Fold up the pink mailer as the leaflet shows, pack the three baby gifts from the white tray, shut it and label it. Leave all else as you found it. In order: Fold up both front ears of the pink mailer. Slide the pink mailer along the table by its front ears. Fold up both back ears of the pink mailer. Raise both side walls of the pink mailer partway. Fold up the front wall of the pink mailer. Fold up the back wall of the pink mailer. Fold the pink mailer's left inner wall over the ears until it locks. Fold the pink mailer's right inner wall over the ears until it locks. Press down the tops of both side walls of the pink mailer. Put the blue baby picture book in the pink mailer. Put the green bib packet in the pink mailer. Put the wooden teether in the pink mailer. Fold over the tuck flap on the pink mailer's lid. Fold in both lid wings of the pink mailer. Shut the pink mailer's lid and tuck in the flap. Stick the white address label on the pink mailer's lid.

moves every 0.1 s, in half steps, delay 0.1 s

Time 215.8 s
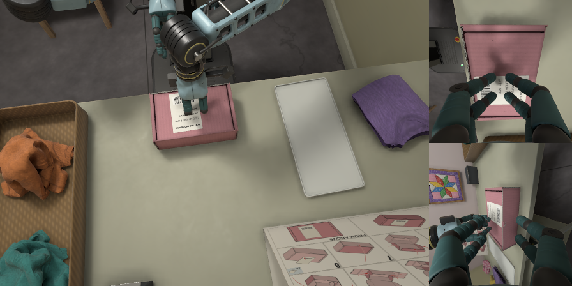C571 R466651364510551415494586551050t518467631i519533631m481533631r481467631e400608368 L483658330500600497513497401014t519515631i519485630m481485630r481515630e541602382

L463502525r500502501
L464504525
L471510520m500498501
L479518512
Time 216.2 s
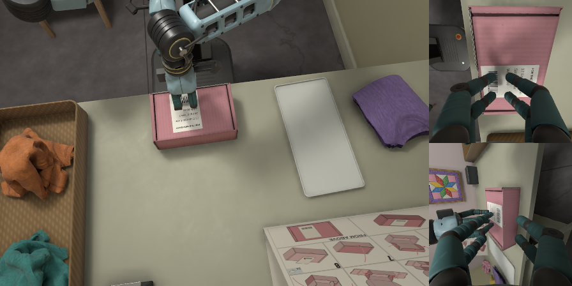C571 R466651364510551415494586551050t518467631i519533631m481533631r481467631e400608368 L477658333500600497513497401014t519516631i519485631m481484631r481515631e538603382

L490528506
L495530504
L499524503
L500512500
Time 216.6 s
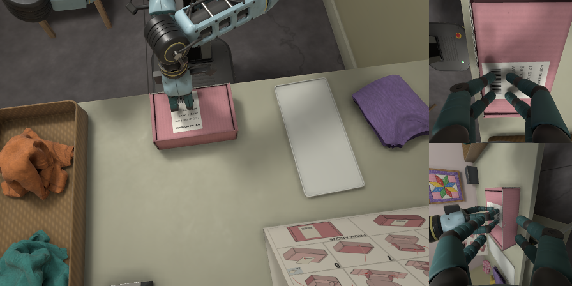C571 R466652364510551415494586551050t518467631i519533631m481533631r481467631e400608368 L475663334500600497513497401015t519516631i519485631m481484631r481515631e536604382

L502504489
L504504473
L506502461t500501500
L506502459
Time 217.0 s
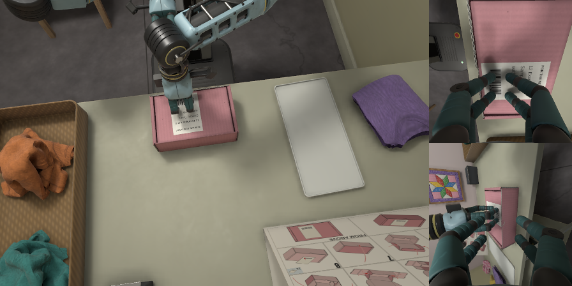C571 R466651364510551415494586551050t518467631i519533631m481533631r481467631e400608368 L475663332500600497513497401014t519515631i519485631m481484631r481515631e535605382

L504502471
Lr500501500
hold
hold
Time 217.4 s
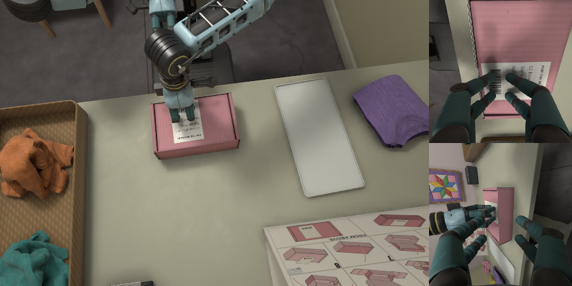C571 R466652364510551415494586551050t518467631i519533631m481533631r481467631e400608368 L476663327500600497513497401015t519516631i519485631m481484631r481516631e531604381

Lm500499500
Lt500502501i500499500
L503486501t500515500i500486500m500486500r500512500
L503458503t500523500i500477500m500478500r500520500
L516434507i500482500m500482499r500516500
L536424514t500507500i500492500m500492500r500509500e545466500
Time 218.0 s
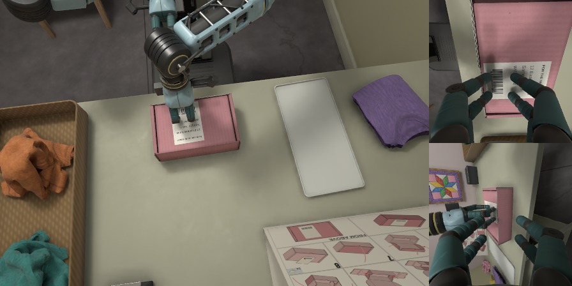C571 R466652364510551415494586551050t518467631i519533631m481533631r481467631e400608368 L476661327500600497513497401037t519528631i519474631m481474631r481525631e532603381

L564430522t500499500i500499500m500499500e569470506
L592440527t500496500i500501500e593476518
L610446530m500501500e603480527
L622450532
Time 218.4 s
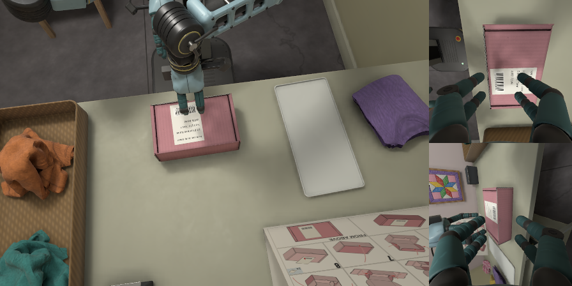C571 R466651364510551415494586551050t518467631i519533631m481533631r481467631e400608368 L484649330500600496513496401052t519534631i519466631m481466631r481533631e542598382

L623450534
L625450535
L601458529
L563474518
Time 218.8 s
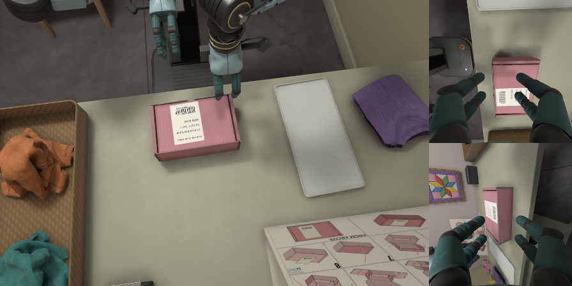C571 R466651364510551415494586551050t518467631i519533631m481533631r481467631e400608368 L504641335500600496513496401050t519533631i519466631m481466631r481533631e560595389

L527488509
hold
hold
hold
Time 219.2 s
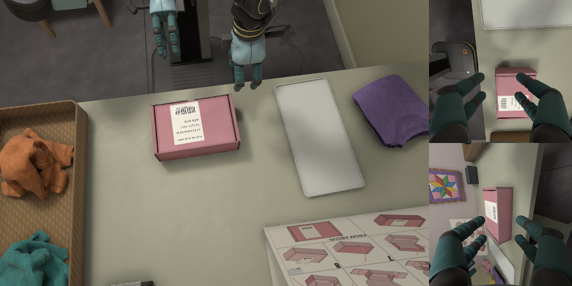C571 R466652364510551415494586551050t518467631i519533631m481533631r481467631e400608368 L513638338500600497513497401050t519533631i519466631m481466631r481533631e566594393

hold
hold
hold
hold
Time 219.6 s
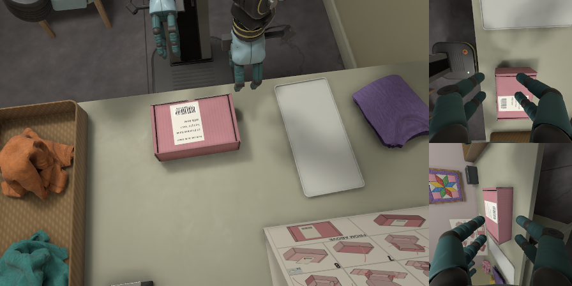C571 R466651364510551415494586551050t518467631i519533631m481533631r481467631e400608368 L513638338500600497513497401050t519533631i519466631m481466631r481533631e566594393

hold
hold
hold
hold
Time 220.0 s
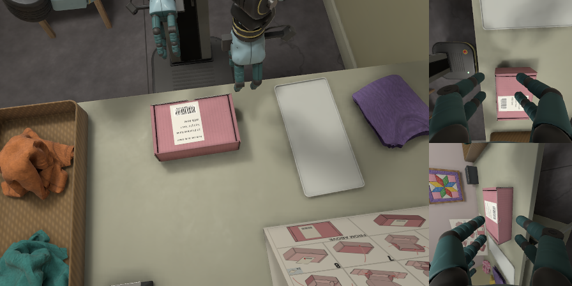C571 R466652364510551415494586551050t518467631i519533631m481533631r481467631e400608368 L513638338500600497513497401050t519533631i519466631m481466631r481533631e566594393

done
